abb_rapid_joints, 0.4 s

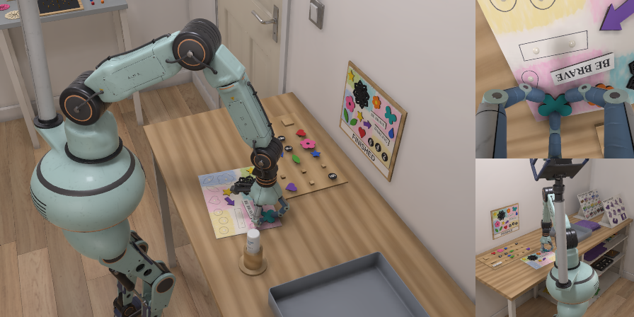R joints 53 50 101 10 26 -82, 291 -407 805, 0 0 -100, 93 36 0, 34, tips 0 -25 132, 22 13 132, -21 13 132. Torso joints 308. Base. Camera -451 -1208 1968, 47 59 -65, 78 -63 -1
MoveAbsJ [52.5,49.8,100.9,9.8,26.1,-82.1], vmax, fine, tool0;
g_MoveTo 34.0;
Set_thumb [0.0,-24.7,132.1];
Set_index [21.9,12.5,131.9];
Set_middle [-21.5,12.8,131.8];
Set_torso [307.9];
Set_base [0.0,0.0,0.0];

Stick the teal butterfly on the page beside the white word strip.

MoveAbsJ [52.5,49.8,101.0,9.8,26.0,-82.1], vmax, fine, tool0;
g_MoveTo 40.7;
Set_thumb [0.0,-28.9,132.1];
Set_index [24.9,14.5,131.9];
Set_middle [-24.5,14.8,131.8];
Set_base [-0.3,-0.1,0.0];
